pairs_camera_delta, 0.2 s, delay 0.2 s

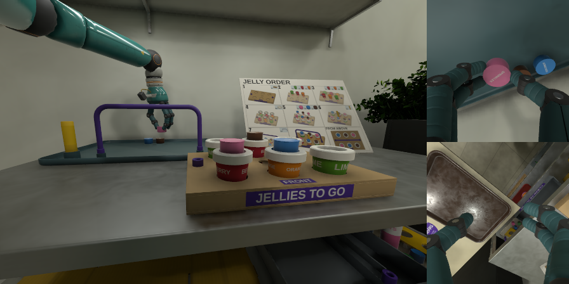R 372 -117 -17, 0 99 16, -74 -11 67, 67, tips 0 -43 145, 12 42 146, -12 42 147. L -210 -66 617, 5 95 30, -91 -8 41, 30, tips 0 24 145, 12 -23 147, -12 -23 147. Base. Head 43 9. Camera 122, 0 -99 -16

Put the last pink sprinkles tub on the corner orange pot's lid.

R: position x=+0 y=+0 z=+0 grip=+1 thumb thumb_x=+0 thumb_y=+0 thumb_z=+0 index index_x=+0 index_y=+0 index_z=+0 middle middle_x=+0 middle_y=+1 middle_z=+0 | L: position x=+92 y=-2 z=-47 rotation rx=-0.4 ry=+3.5 rz=+0.3 grip=-15 thumb thumb_x=+0 thumb_y=-7 thumb_z=-2 index index_x=+0 index_y=+5 index_z=-1 middle middle_x=+0 middle_y=+5 middle_z=-1
